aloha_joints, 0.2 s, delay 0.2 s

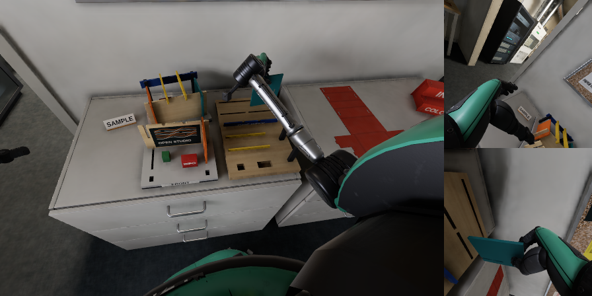R joints 27 26 -10 88 -25 -74 1, 575 -462 893, -7 -76 -64, 99 -15 6, 1, tips 15 36 124, 24 52 125, 6 53 125, -9 41 58, -21 41 52. L joints -14 17 12 143 25 -52 83, 460 220 1026, 65 -70 -31, -71 -70 10, 96, tips 15 12 123, 21 -106 124, 4 -106 125, -13 -107 122, -28 -104 102. Torso joints 274. Base. Head -26 50. Camera 109 -34 1318, 51 -29 -81, -44 -90 4
[-0.251, 0.289, 0.213, 2.501, 0.429, -0.910, 1.442, 1.00, 0.015, 0.012, 0.123, 0.021, -0.106, 0.124, 0.004, -0.106, 0.125, -0.013, -0.107, 0.122, -0.028, -0.104, 0.102, 0.476, 0.449, -0.179, 1.544, -0.433, -1.293, 0.024, 0.01, 0.015, 0.036, 0.124, 0.024, 0.052, 0.125, 0.006, 0.053, 0.125, -0.009, 0.041, 0.058, -0.021, 0.041, 0.052, 0.274, 0.000, 0.000, 0.000, -0.457, 0.868]

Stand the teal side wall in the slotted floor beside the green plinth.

[-0.251, 0.290, 0.213, 2.501, 0.429, -0.910, 1.442, 1.00, 0.015, 0.012, 0.123, 0.021, -0.106, 0.124, 0.004, -0.106, 0.125, -0.013, -0.107, 0.122, -0.028, -0.104, 0.102, 0.426, 0.512, -0.191, 1.880, -0.225, -1.365, -0.197, 0.00, 0.016, 0.050, 0.119, 0.022, 0.045, 0.123, 0.005, 0.049, 0.122, -0.010, 0.042, 0.057, -0.021, 0.042, 0.051, 0.274, 0.000, 0.000, 0.000, -0.457, 0.868]
